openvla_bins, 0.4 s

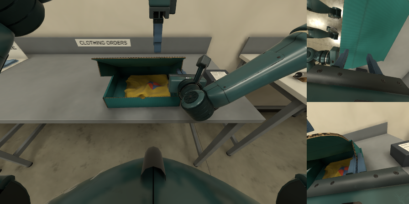R 105 -120 424, -1 -62 79, 100 2 3, 2. L 12 -186 342, 0 70 71, -3 -71 70, 55. Base. Head 0 45. Camera 362, 0 -71 -71

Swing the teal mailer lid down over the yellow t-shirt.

128 128 128 128 128 128 1 151 129 129 128 128 128 127 128 128 128 128 128
